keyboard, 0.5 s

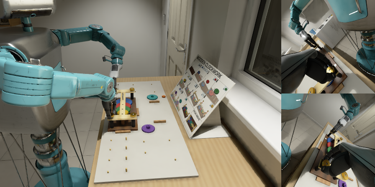R -140 470 722, 0 100 0, 14 0 99, 19, tips 16 31 124, 24 63 126, 6 65 126. L -156 470 993, 0 100 0, 5 0 100, 19, tips 17 -29 124, 24 -63 125, 6 -64 125. Base. Camera 564, 0 45 89, 100 1 0

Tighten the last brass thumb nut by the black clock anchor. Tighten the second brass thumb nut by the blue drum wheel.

R> a1 e35 x15 L> e37 x15
